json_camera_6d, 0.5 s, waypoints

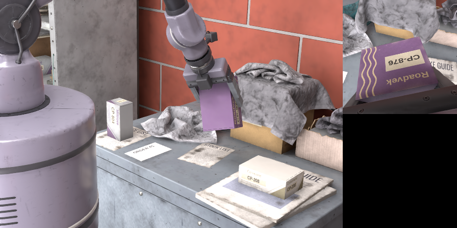R 138 -29 1484, 39 66 64, 89 -10 -44, 89. Camera 666, 2 -94 -34
{"arm": {"position": [0.138, -0.029, 1.484], "rotation": [0.222, -0.747, 0.627, 0.893, -0.102, -0.438], "gripper": 0.089}}

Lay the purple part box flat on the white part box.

{"arm": {"position": [0.174, -0.008, 1.422], "rotation": [-0.140, -0.399, 0.906, 0.926, -0.378, -0.023], "gripper": 0.087}}
